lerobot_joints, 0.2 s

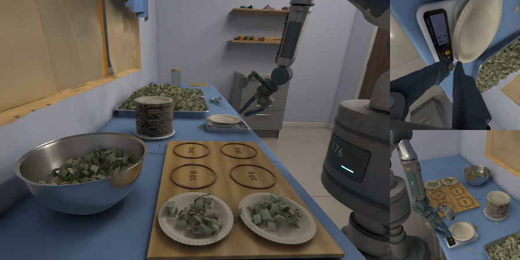R joints 66 47 124 -29 -32 86, 320 -496 76, 47 -43 -77, 69 -37 63, 8. Torso joints 221. Base. Camera 617 531 342, -6 -94 -33, -100 5 3
{"j1.pos": 66.1, "j2.pos": 47.5, "j3.pos": 123.6, "j4.pos": -29.2, "j5.pos": -32.1, "j6.pos": 85.6, "grip.pos": 9, "t1.pos": 220.7, "forward.pos": 0.0, "left.pos": 0.0, "turn_left.pos": 0.0}

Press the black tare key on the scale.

{"j1.pos": 62.8, "j2.pos": 46.5, "j3.pos": 120.3, "j4.pos": -15.9, "j5.pos": -20.4, "j6.pos": 81.8, "grip.pos": 0, "t1.pos": 220.7, "forward.pos": 0.1, "left.pos": -0.2, "turn_left.pos": 0.0}
